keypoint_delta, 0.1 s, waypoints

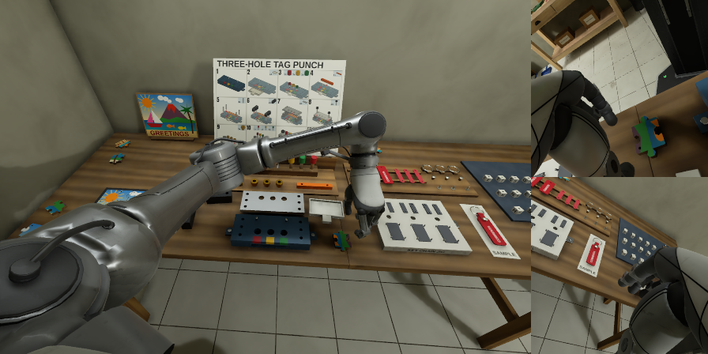R 574 336 93, 0 100 0, 34 0 94, 104, tips 9 -10 133, 25 112 135, 7 113 135, -11 113 131. L 217 491 370, -1 100 -1, -12 1 99, 30, tips 14 -18 122, 16 -83 123, 7 -47 80, -11 -44 72. Base. Head 28 42. Camera 1384, 0 67 74, 100 0 0

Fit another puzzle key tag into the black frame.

R499499500500501501500500501 L502508498503500502501501502t500500500i500500500m500500500r500500499 B500500500 E499500
